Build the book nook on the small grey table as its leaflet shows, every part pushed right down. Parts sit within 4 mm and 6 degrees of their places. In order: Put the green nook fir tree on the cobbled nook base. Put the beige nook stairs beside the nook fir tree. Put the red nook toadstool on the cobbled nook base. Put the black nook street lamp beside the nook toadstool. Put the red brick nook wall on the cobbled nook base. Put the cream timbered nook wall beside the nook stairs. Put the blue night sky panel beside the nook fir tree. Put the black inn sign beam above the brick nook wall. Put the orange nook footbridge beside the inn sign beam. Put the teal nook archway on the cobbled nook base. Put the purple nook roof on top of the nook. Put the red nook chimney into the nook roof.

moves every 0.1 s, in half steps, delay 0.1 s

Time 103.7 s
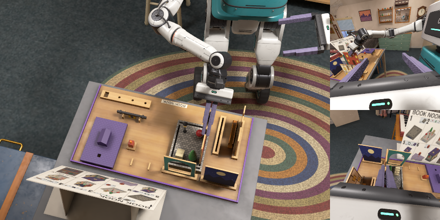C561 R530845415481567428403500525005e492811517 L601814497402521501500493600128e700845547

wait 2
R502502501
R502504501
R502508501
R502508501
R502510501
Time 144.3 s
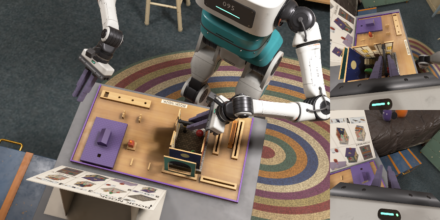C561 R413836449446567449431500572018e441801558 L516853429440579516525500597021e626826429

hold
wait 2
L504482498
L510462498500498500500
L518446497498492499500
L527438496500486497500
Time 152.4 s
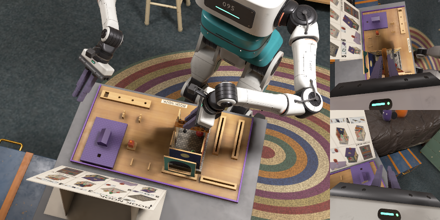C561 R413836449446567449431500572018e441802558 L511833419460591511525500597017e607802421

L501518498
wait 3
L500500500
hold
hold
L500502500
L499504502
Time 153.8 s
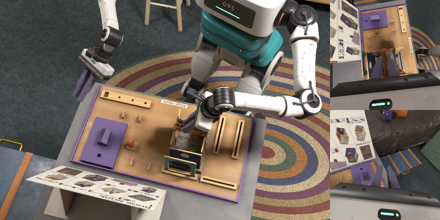C561 R413836449446567449431500572018e441802558 L511839419459591510525500597017e608804421

L500510500
L502510501
L500510500
L500512500
L500512500
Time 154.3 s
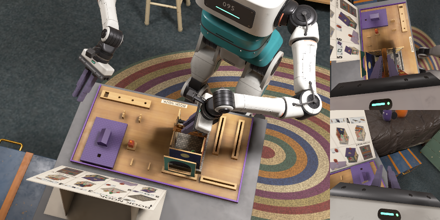C561 R413836449446567449431500572018e441802558 L511841419459591510525500597017e609806421

L500512500
L500510500
L500510500
L500512500
L500512500
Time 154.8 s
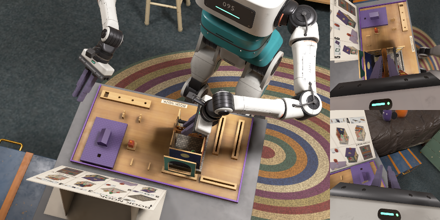C561 R413836449446567449431500572018e441802558 L511845419459591510525500597017e609807422

L500512500
L500512500
L500512500
L500510500
L500510500
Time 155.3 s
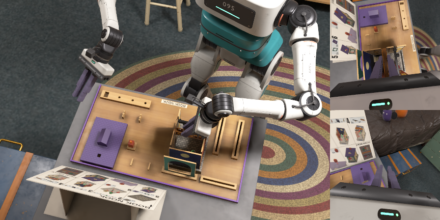C561 R413836449446567449431500572018e441802558 L511848419459591510525500597017e610809422

L500510500
L502512501
L502512501
L500512500
L500510500
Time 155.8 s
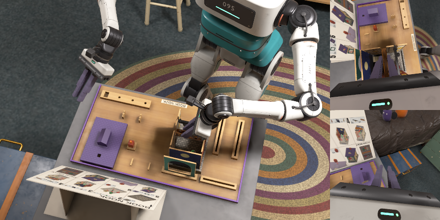C561 R413836449446567449431500572018e441802558 L511851419459591510525500597017e611810422

L500510500
L500514500
L500500500500500500500
L501500498
hold
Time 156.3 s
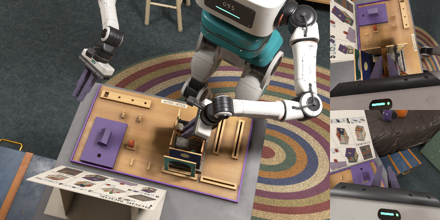C561 R413836449446567449431500572018e441802558 L511851419459590510525500597017e611810422

hold
hold
hold
L500500500500500500514
hold
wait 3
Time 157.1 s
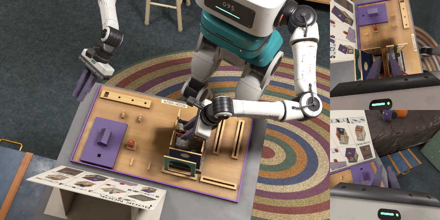C561 R413836449446567449431500572018e441802558 L511851419459590510525500597031e611810422

hold
L500484500
L500468497
L496450489502500504500
L493444477504502508500
L487456459505502519500
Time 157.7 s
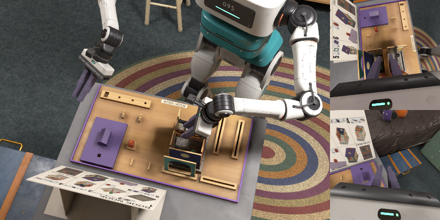C561 R413836449446567449431500572018e441802558 L511843417457590511525500597031e610807421

L480476445507500529486
L480488439509500533500
L478490441509500536500
L478492441508500535500
L478496441507500532500
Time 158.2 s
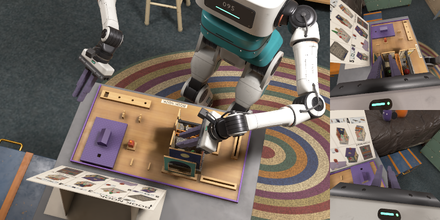C561 R413836449446567449431500572018e441802558 L506837403434573518526499597017e614812423

L478510451505500525500
L481526464501500514500
L487530481501500506500
L492524494
L497514500
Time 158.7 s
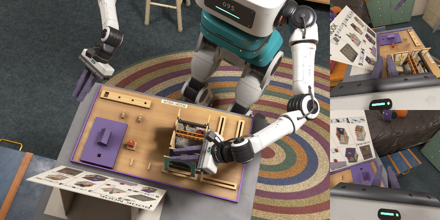C561 R413836449446567449431500572018e441802558 L501842393424561521527500596017e610816424

L499506502
hold
hold
hold
L497516500
L492534501
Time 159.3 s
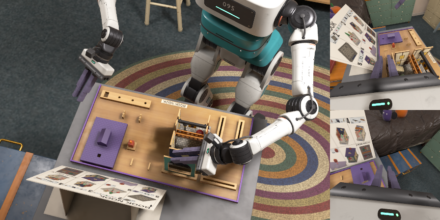C561 R413836449446567449431500572018e441802558 L501843393424561521527500596017e610817424

L487544503
L489544504500498500500
L492538504
L493526502
L497514500
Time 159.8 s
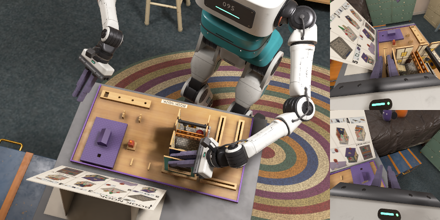C561 R413836449446567449431500572018e441802558 L498854394424562520526500597017e608821426

hold
hold
L500498500500500500483
hold
hold
hold
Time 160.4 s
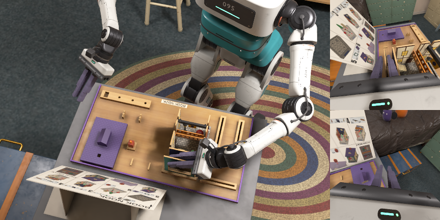C561 R413836449446567449431500572018e441802558 L498855394424562520526500597012e608822426

hold
hold
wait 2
L500486500
L500470500
L500446500
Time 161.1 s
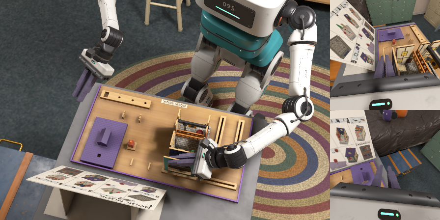C561 R413836449446567449431500572018e441802558 L498853394424562521526500597005e608820426

L498426499
L500408500
L500398500
L500392500
L500392500
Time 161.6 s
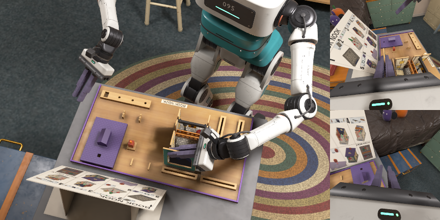C561 R413836449446567449431500572018e441802558 L498830394424562520526500597004e607809422

L499392502
L501392506
L505394519
L512402536
L519420559
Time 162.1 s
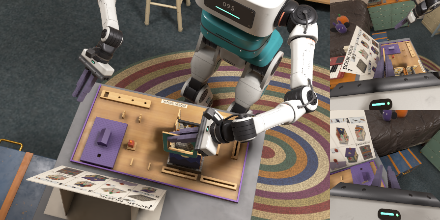C561 R413836449446567449431500572018e441802558 L498801397424562520526500597004e604795421

L525442580
L529468594
L531488601
L533504602
L533514602
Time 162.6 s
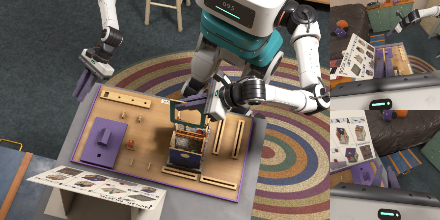C561 R413836449446567449431500572018e441802558 L506790420424562519525501597004e616796420

L529536594501500498500
L527560581
L519584559
L512600536
L505608517
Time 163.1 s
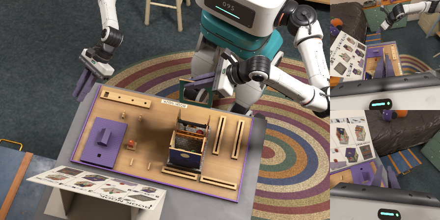C561 R413836449446567449431500572018e441802558 L513805441424562519525501597004e628805422

L502608507
L502608501
L501604498
L500592500
L500578500500500500500
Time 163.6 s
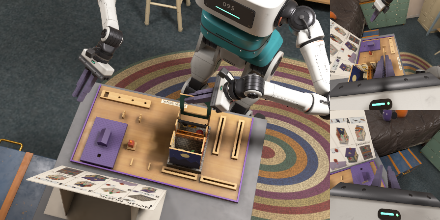C561 R413836449446567449431500572018e441802558 L513834442424562520525500597004e636817427

L501556498
L503536500
L500518500
hold
hold
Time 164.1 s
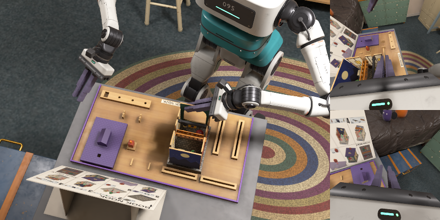C561 R413836449446567449431500572018e441802558 L513845442424562520525500597004e638821429

hold
hold
L500502500
L502504501
L502508501
L502510501
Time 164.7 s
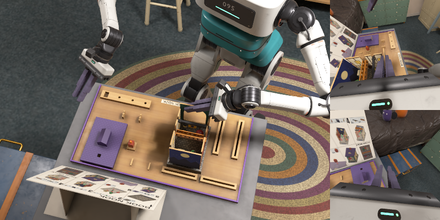C561 R413836449446567449431500572018e441802558 L514846442424562520525500597004e638821429

L500510500
L501510498
L500512500
L500512500
L500512500
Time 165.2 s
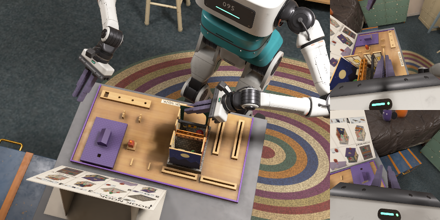C561 R413836449446567449431500572018e441802558 L514849442424562520525500597004e639822430

L500512500
L500512500
L500512500
L500512500
L500510500
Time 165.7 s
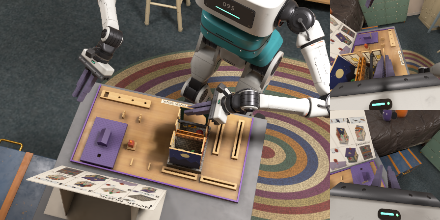C561 R413836449446567449431500572018e441802558 L514851442424561520525500597005e639823431

L500514500
hold
hold
L503508500501500498513
L503502500
L502500501
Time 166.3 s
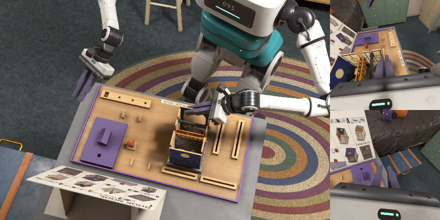C561 R413836449446567449431500572018e441802558 L513851442423561520525500597005e639823431

hold
hold
hold
hold
hold
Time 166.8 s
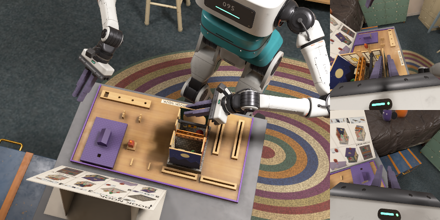C561 R413836449446567449431500572018e441802558 L514851442424562520525500597018e639823431

R508510491500496500500 L504484498
R517522483499490502540 L508464496
R524534473499482502540 L516442493500498500500
R531540466499476502540 L527428486500496500500
R536544462496472502540 L546440466500484500500
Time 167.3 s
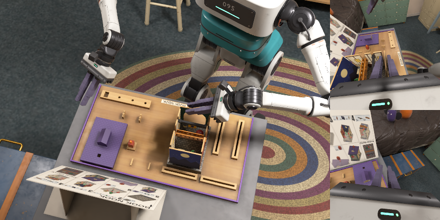C561 R417841444451566443424500565019e442805557 L516842441423561519524500597018e642818429

R539546462496468502535 L561460444500470500532
R539546462496466502500 L566478438500464500500
R539546459495464503500 L562486440500464500500
R539552459496466502500 L558492442500462500500
R540554460496470502500 L554494443500462500500
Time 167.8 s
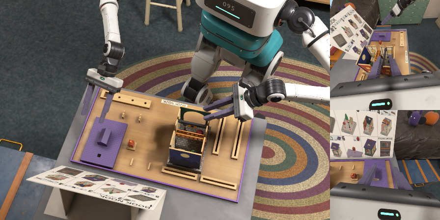C561 R427854434469563429408500539065e443811556 L532833426421562496495500600048e660807436

R531556466497478500500e508516481 L556494445500462500500
R516554474497488500500e508516481 L558494444500462500500
R507540485 L560494443500462500500
R502530494 L560492443500464500500
R498514496 L559492447501468498500
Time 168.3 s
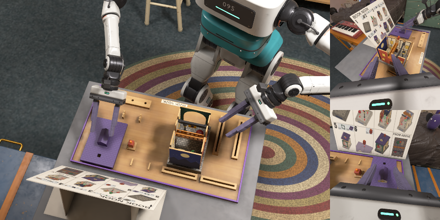C561 R433867426479561424403500526065e445815552 L548831411427561469461500592050e672796445

L555494452501474498500
R500500500 L543496460498482499500
L530498473498488499500
L516500487500494500500
hold
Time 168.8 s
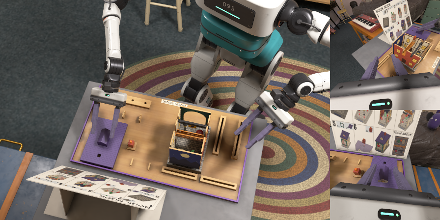C561 R433868426479561424404500526065e446815552 L559830400435562456444500583050e676789450

hold
hold
R500514497
R501528496
R501536493
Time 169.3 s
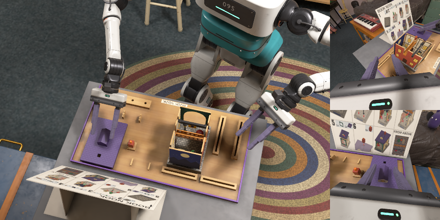C561 R433871426479561424404500526065e446817551 L560830400435562456444500583050e676789450

R498534493
R499528494
R498520496
R500510497
hold
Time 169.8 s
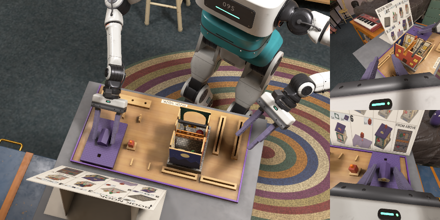C561 R433878424479561424404500526065e448820549 L560830400435562456444500583050e676789450

R500500500
R500500500500500500460
R500500500500500500460
R500500500500500500460
hold
R500500500500500500460
R500500500500498500490
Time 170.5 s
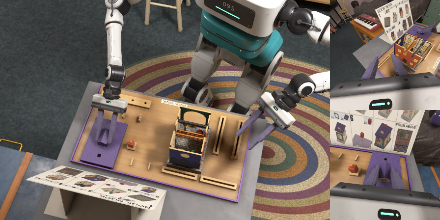C561 R433878424479561424404500526038e448820549 L560830400435562456444500583050e676789450

R500500500500498500490
R499500502500500500490
hold
R500500500
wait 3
R500488500
R503472500
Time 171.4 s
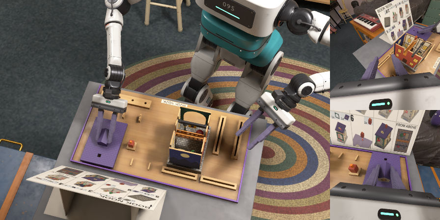C561 R433878424480561424403500526038e448820549 L560830400435562456444500583050e676789450

R513450497500500500500
R525436497
R539422496e490468500
R548414495
R553410495 L500500500
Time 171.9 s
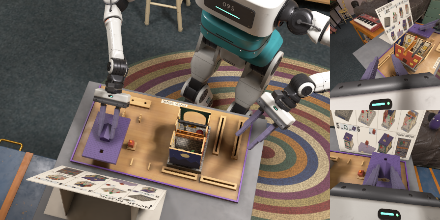C561 R439862424479562424403500526038e446813549 L560830400435562456444500583050e676789450

R558412496
R562416494
R568418493e500468474
R575428494e505468465
R583440493
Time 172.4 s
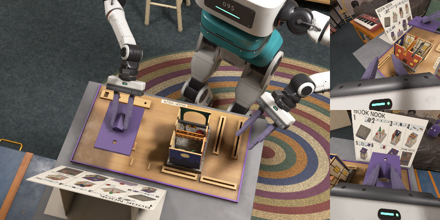C561 R456839422479561424403500526038e446805543 L560830400435562456444500583050e676789450

R592454492
R599466493
R602478493
R603490491500498500500
R604498492e534494443
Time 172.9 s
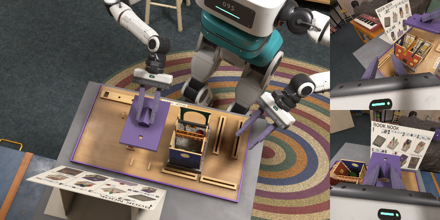C561 R482829420479562424403500526038e452803529 L560830400435562456444500583050e676789450

R604498492
R603500491
R599504493
R585508494498498499500
R565512496
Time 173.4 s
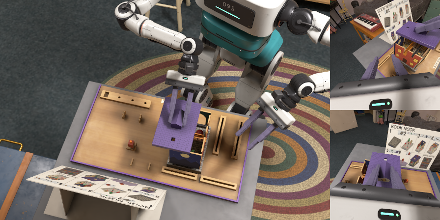C561 R509830418480562424403500525038e465803513 L560830400435562456444500583050e676789450

R535518498
R513524500
R500516500
hold
R500500500
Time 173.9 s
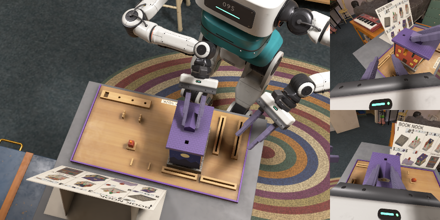C561 R516834418481561423403500525038e467805511 L559830400435562456444500583050e676789450

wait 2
R502500501
R503504503499502502500
R503506503
R500508500
R499510502
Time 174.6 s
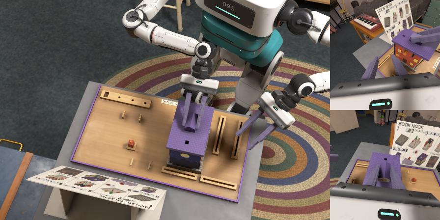C561 R516835418480561423403500526038e468806511 L560830400435562456444500583050e676789450

R499512502
R500510500
R500510500
R500510500
R500510500
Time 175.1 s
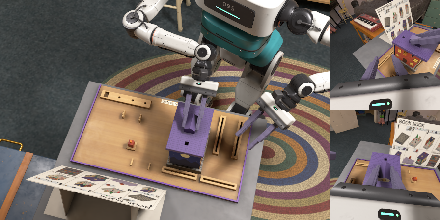C561 R516839418480561423403500526038e468808511 L560830400435562456444500583050e676789450

R500512500
R500514500
hold
R500500500
hold
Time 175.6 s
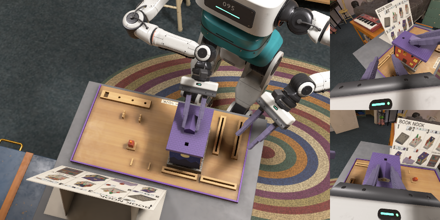C561 R516839418480560423403500526038e468808511 L560830401435562456444500583050e676789450

hold
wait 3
R500502500502500501513
hold
R499502502503500500500
hold
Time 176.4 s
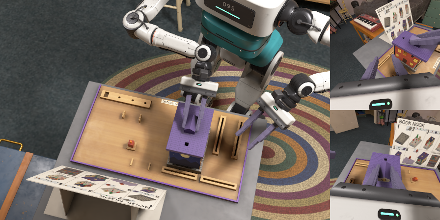C561 R516839418480560423403500526038e468808511 L560830400435562456444500583050e676789450

hold
R500502500
hold
hold
hold
hold
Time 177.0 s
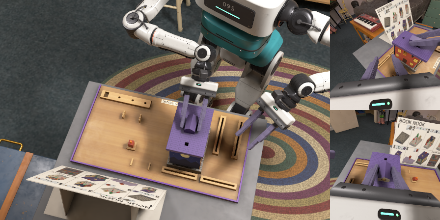C561 R516839418480561424403500526051e468808511 L560830400435562456444500583050e676789450

hold
hold
R502484504
R501468508
R493450512
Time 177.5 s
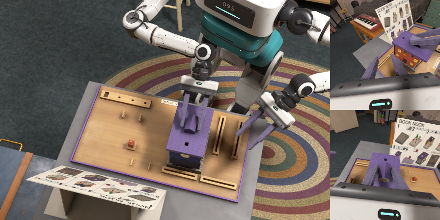C561 R516836419480561424403500525051e468806511 L560830400435562456444500583050e676789450

R476442514
R444456511
R414478507500500500495
R398496505
R395504505
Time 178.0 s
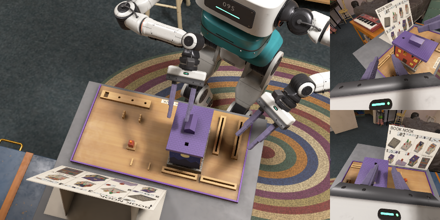C561 R499827421480561424403500525046e458802521 L559830400435562456444500583050e676789450

R398518505
R402532503
R411550502500502500500
R423564502e479524550
R433578502e486526543
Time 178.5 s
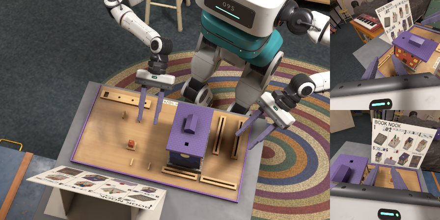C561 R474837422479561424403500526046e449807537 L560830400435562456444500583050e676789450

R442586502
R449590502
R456586500
R466578498
R478566495
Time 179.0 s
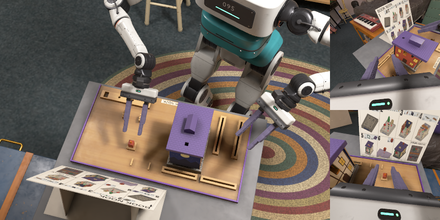C561 R461860422479561424403500526046e448817544 L560830400435562456444500583050e676789450

R489546494
R497530495e505506494
R500516497e502500494
R498504499
hold
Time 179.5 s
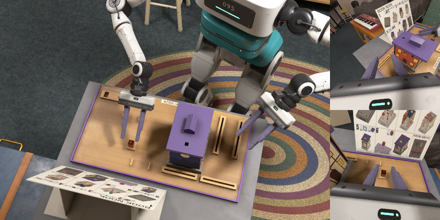C561 R460868421479561424403500526046e450820544 L560830400435562456444500583050e676789450

hold
R500500500
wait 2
R501514496
R504530493
R502538491501502498500
R499538492
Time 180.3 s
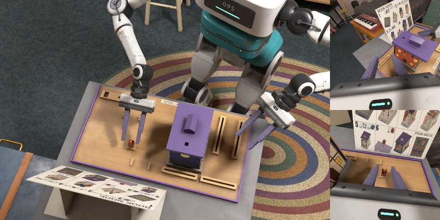C561 R460873420479562424404500527046e451822542 L560830400435562456444500583050e676789450

R498532493
R498522496
R498512499
R500504500
hold
